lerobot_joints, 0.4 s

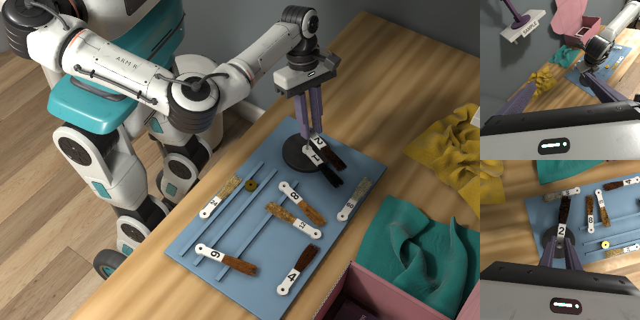R joints 76 -1 -88 79 -121 96 110, 491 36 102, 27 -16 -95, -51 -86 0, 22. L joints 31 56 14 131 -91 92 -9, 437 252 387, 62 -51 -60, -73 -65 -21, 128. Torso joints 384. Camera 728 -759 1041, -29 54 -79, 89 46 0
{"right_j1.pos": 75.9, "right_j2.pos": -1.4, "right_j3.pos": -87.7, "right_j4.pos": 78.7, "right_j5.pos": -121.4, "right_j6.pos": 96.1, "right_j7.pos": 109.7, "right_grip.pos": 17, "left_j1.pos": 31.2, "left_j2.pos": 56.5, "left_j3.pos": 13.6, "left_j4.pos": 130.6, "left_j5.pos": -91.0, "left_j6.pos": 92.0, "left_j7.pos": -8.6, "left_grip.pos": 100, "t1.pos": 384.1}

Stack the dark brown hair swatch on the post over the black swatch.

{"right_j1.pos": 74.6, "right_j2.pos": -1.5, "right_j3.pos": -88.8, "right_j4.pos": 77.8, "right_j5.pos": -122.5, "right_j6.pos": 94.7, "right_j7.pos": 109.7, "right_grip.pos": 0, "left_j1.pos": 31.3, "left_j2.pos": 56.5, "left_j3.pos": 13.4, "left_j4.pos": 130.5, "left_j5.pos": -91.0, "left_j6.pos": 91.9, "left_j7.pos": -8.6, "left_grip.pos": 100, "t1.pos": 384.1}
